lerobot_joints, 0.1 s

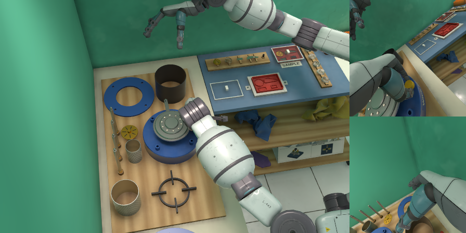R joints 58 58 -2 87 71 -60 49, 829 -567 1108, 42 64 -65, 84 -54 1, 119, tips 21 -14 152, 30 130 154, 6 130 155. L joints 95 1 -71 69 81 -65 -30, 728 -308 902, 0 0 -100, 1 100 0, 15, tips 22 -33 153, 23 -81 155, 9 -56 87. Torso joints 441. Base. Camera 852 490 2049, -3 -59 -81, -100 7 -1
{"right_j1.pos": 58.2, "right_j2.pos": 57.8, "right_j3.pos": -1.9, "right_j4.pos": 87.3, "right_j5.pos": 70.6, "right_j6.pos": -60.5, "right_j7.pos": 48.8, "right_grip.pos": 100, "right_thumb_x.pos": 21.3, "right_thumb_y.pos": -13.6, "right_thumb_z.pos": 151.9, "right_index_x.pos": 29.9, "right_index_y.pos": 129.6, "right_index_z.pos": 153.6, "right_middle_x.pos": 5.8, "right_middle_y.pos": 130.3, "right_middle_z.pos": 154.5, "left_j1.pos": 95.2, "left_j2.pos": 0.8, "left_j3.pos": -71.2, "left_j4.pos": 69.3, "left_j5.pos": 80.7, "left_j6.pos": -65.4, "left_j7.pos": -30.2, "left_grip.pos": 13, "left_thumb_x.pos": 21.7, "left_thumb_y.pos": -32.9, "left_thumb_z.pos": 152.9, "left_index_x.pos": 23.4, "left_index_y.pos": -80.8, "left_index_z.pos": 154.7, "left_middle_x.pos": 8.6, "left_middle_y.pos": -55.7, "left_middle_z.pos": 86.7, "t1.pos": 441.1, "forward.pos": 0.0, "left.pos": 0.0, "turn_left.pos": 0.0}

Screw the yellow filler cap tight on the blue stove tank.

{"right_j1.pos": 58.2, "right_j2.pos": 57.8, "right_j3.pos": -1.9, "right_j4.pos": 87.2, "right_j5.pos": 70.6, "right_j6.pos": -60.5, "right_j7.pos": 48.8, "right_grip.pos": 100, "right_thumb_x.pos": 21.2, "right_thumb_y.pos": -13.5, "right_thumb_z.pos": 151.9, "right_index_x.pos": 30.0, "right_index_y.pos": 129.5, "right_index_z.pos": 153.6, "right_middle_x.pos": 5.7, "right_middle_y.pos": 130.2, "right_middle_z.pos": 154.5, "left_j1.pos": 95.2, "left_j2.pos": 0.8, "left_j3.pos": -71.2, "left_j4.pos": 69.2, "left_j5.pos": 80.7, "left_j6.pos": -65.4, "left_j7.pos": -30.2, "left_grip.pos": 0, "left_thumb_x.pos": 19.8, "left_thumb_y.pos": -46.2, "left_thumb_z.pos": 150.7, "left_index_x.pos": 25.6, "left_index_y.pos": -66.7, "left_index_z.pos": 151.5, "left_middle_x.pos": 8.6, "left_middle_y.pos": -55.7, "left_middle_z.pos": 86.0, "t1.pos": 441.1, "forward.pos": -0.1, "left.pos": 0.0, "turn_left.pos": 0.0}
